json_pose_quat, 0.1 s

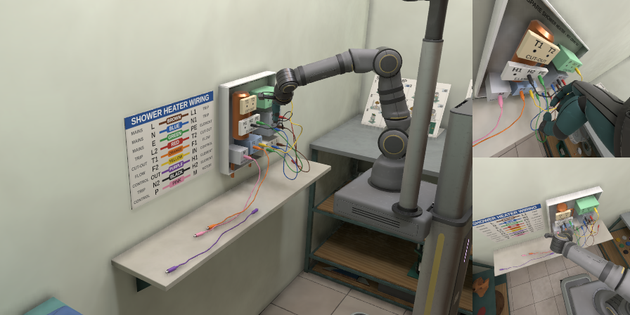R 456 136 326, 12 -2 -99, 61 -79 9, 7, tips 14 26 91, 15 54 91, 5 36 62. Base. Camera -478 1497 835, 59 -72 -37, -77 -63 1
{"arm": {"position": [0.456, 0.136, 0.326], "rotation": [0.028, 0.944, 0.324, 0.053], "gripper": 0.007, "thumb": [0.014, 0.026, 0.091], "index": [0.015, 0.054, 0.091], "middle": [0.005, 0.036, 0.062]}, "base": [0.000, 0.000, 0.000]}

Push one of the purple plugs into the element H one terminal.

{"arm": {"position": [0.442, 0.176, 0.286], "rotation": [0.037, 0.910, 0.412, -0.006], "thumb": [0.015, 0.025, 0.090], "index": [0.014, 0.054, 0.092]}}
